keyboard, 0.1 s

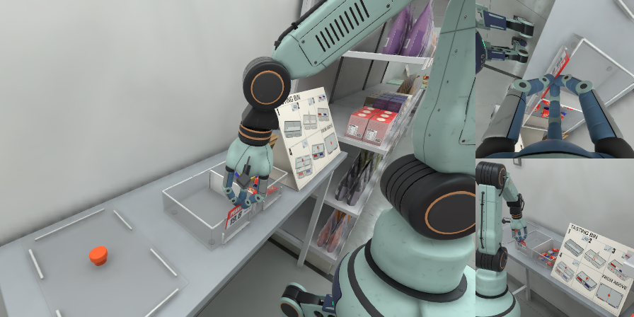R 33 307 388, -6 100 5, -76 -8 64, 0, tips 0 -9 147, 5 4 146, -6 4 146. Base. Camera 413, 4 47 88, 100 -8 0

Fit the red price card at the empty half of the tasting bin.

> a1 f2 w2 z7 index -3 2 -1 middle 2 1 -1
